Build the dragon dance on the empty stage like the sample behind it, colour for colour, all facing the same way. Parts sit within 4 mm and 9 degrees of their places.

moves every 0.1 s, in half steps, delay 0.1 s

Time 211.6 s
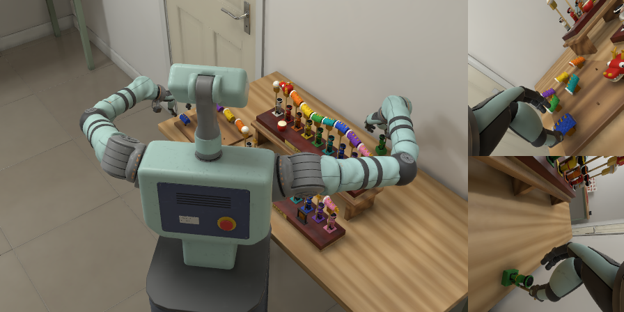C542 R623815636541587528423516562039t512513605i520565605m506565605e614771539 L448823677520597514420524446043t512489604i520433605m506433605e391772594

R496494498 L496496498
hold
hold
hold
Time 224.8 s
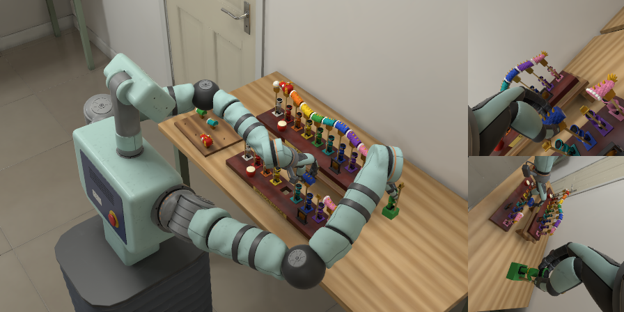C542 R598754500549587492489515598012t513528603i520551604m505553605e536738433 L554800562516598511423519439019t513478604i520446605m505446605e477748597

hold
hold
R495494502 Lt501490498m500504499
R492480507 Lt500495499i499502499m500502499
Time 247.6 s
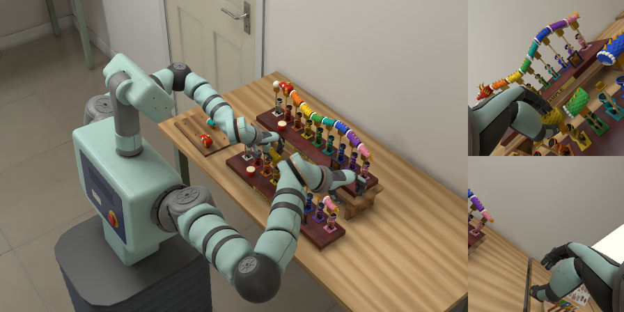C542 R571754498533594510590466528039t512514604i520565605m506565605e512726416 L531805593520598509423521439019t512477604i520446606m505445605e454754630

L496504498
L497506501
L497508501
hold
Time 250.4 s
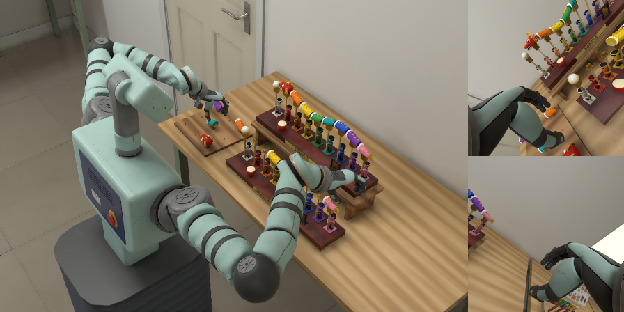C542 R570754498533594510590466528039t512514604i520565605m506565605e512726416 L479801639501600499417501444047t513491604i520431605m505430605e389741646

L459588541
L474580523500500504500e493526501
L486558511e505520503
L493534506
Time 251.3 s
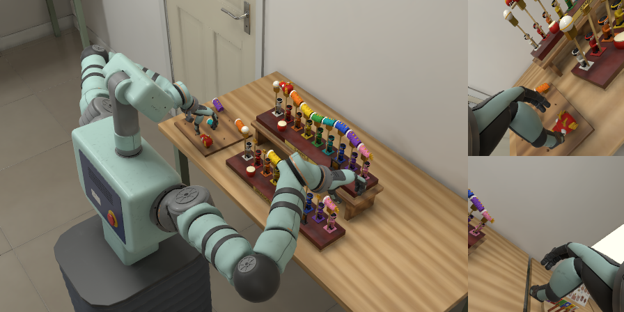C542 R571754498533594510590466528039t512514604i520565605m506565605e512726416 L472821646497600498417497444048t513491604i520431605m505430605e386747646

hold
L499498497
L500498496
hold
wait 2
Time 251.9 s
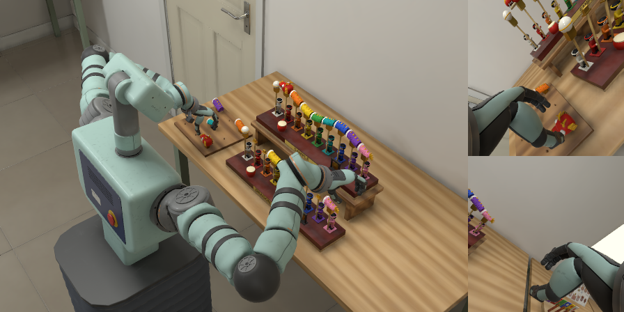C542 R571754498533594510590466528039t512514604i520565605m506565605e512726416 L473821645497600498417497444048t513491604i520431605m505430605e386747646

L498526499500502500500t500494500i500506500m500506500
L499552497t500488500i500511500m500511500
L497554497500502500500t500488500i500512500m500512500
L496540498t500496500i500501500m500502500
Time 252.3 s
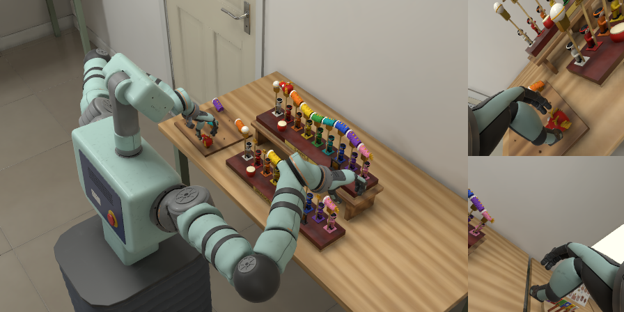C542 R571754498533594510590466528039t512514604i520565605m506565605e512726416 L473830645497600498416497445030t513482604i520440606m505440606e388753646

L496520498t501493499i500502499m500502499
L496506498t501490498i499504499m500503498
Li499505499
Lt501491498i499507499m500505499
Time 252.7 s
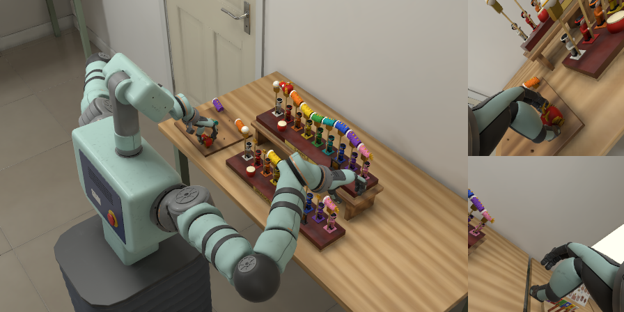C542 R571754498533594510590466528039t512514604i520565605m506565605e512726416 L472833645497600498416497446028t513480604i520439605m506440605e388754646

hold
hold
Lt500491498
L499494497
L499480497
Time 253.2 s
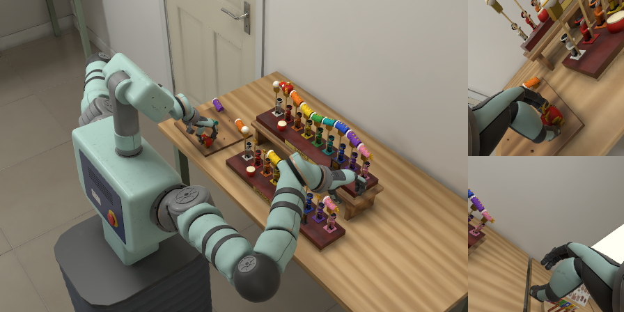C542 R571754498533594510590466528039t512514604i520565605m506565605e512726416 L472832645497600498416497446027t512480604i520440605m506441605e388754646

L500460500
L504426495
L512394488
L525380479500498500500
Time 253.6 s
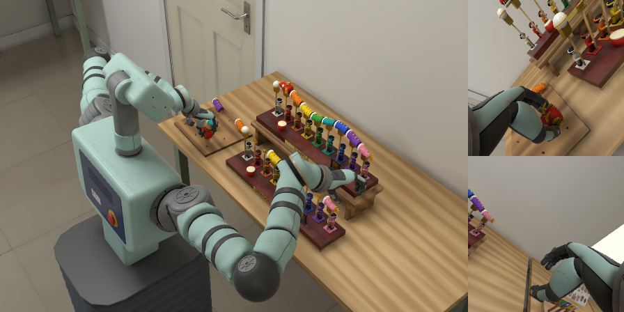C542 R571754499533594510590466528039t512514604i520565605m506565605e512726416 L474817644498600498416497445027t512480604i520440605m506441605e387746646

L542380466
Re502502501 L565398451499496502500e566470509
L584418437e599480510
L594430431500496500500e616482503
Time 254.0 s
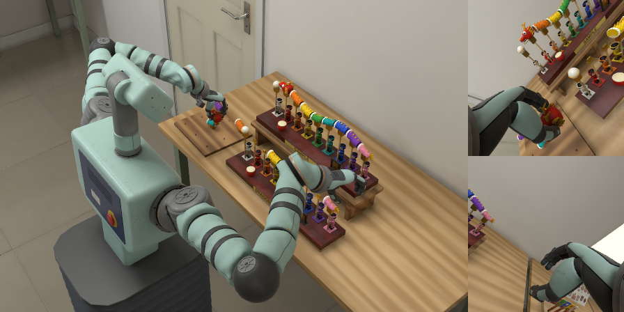C542 R571754498533594510590466528039t512514604i520565605m506565605e512726416 L488795633497600498418496443027t512480604i520440605m506441605e401739647

L592438430
L586452432501496498500
L578472437501496498500t502490498
L562508452501496498500
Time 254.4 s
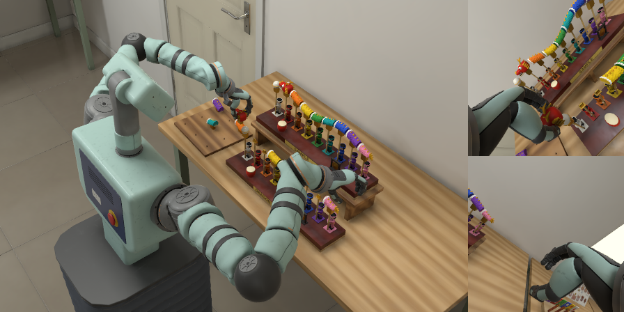C542 R571754498533594510590466528039t512514604i520565605m506565605e512725416 L508785619497600498420496441027t512480604i520440605m506441605e426736644

L544540467
L524546482
L508534493
L499516497
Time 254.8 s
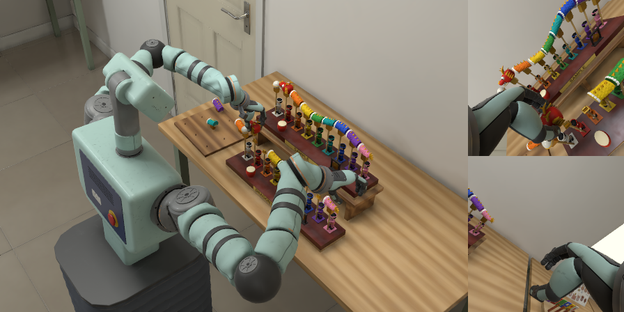C542 R571754498533594510590466528039t512514604i520565605m506565605e512725416 L515794614497600498420497440027t513480604i520440605m506441605e435741641

hold
L496498500
hold
hold
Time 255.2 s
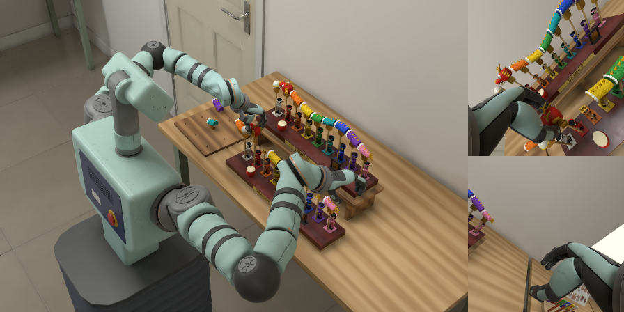C542 R571754498533594510590466528039t512514604i520565605m506565605e512725416 L515795614497600498420497440027t513480604i520440605m506441605e435742641

hold
L497498503
L495498502
hold
hold
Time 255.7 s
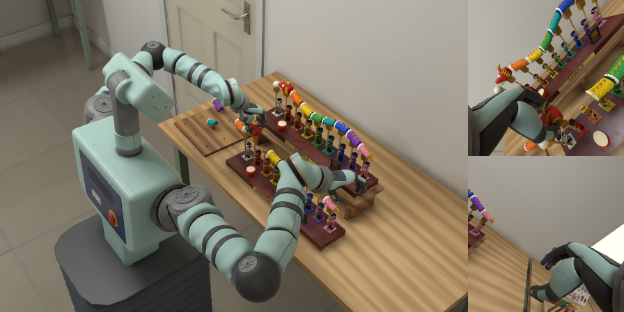C542 R571754498533594510590466528039t512514604i520565605m506565605e512725416 L515795614497600498420497440027t513480604i520440605m506441605e434742642

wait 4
L497498501498498499500
L500502500496496494500
L500506500496496494500
L497508501
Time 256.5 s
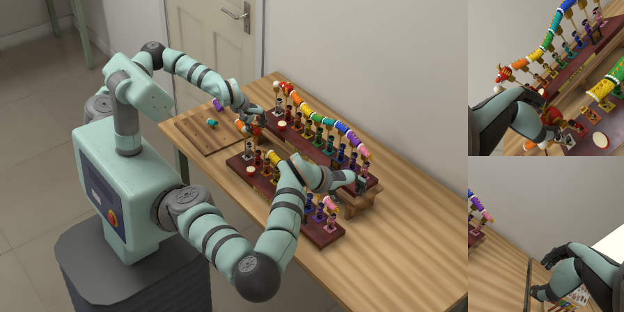C542 R571754498533594510590466528039t512514604i520565605m506565605e512725416 L515796614500600497421498438027t513480604i520440605m506441605e434743642

L497508501
L498506499
L496506498
L496508500
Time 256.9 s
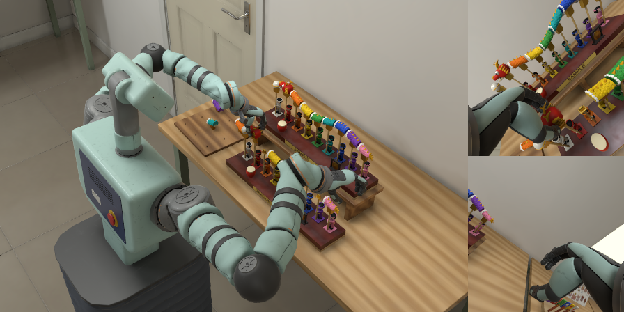C542 R571754498533594510590466528039t512514604i520565605m506565605e512725416 L515798614500600496422498438027t513480604i520440605m506441605e434744642

L497506501
hold
hold
Li500505499
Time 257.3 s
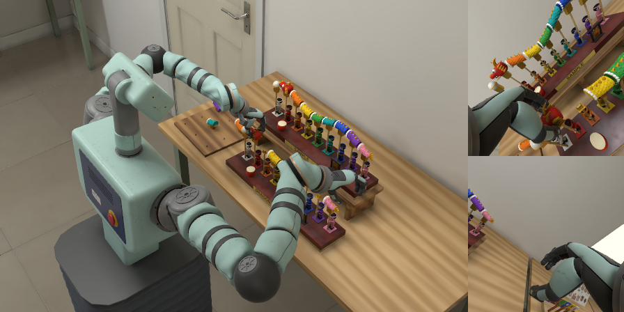C542 R571754498533594510590466528039t512514604i520565605m506565605e512725416 L515799614500600496421498438027t513480604i520440605m506441605e434745642

L497500501t500495499i500503499m500502499
Lt500501500i499500500m500499500
Li500499500
Lt500502500i500498500m500498500
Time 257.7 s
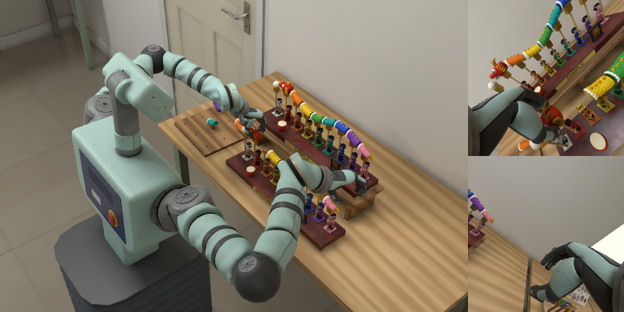C542 R571754498533594510590466528039t512514604i520565605m506565605e512725416 L515800614500600496421498438029t513482604i520439605m506440605e434745642

L497490501t500502500i500497500m500498500
L496478500t500503500i500497500m500496500
L495462502501500498500t500506500i500495500m500494500
L491454509
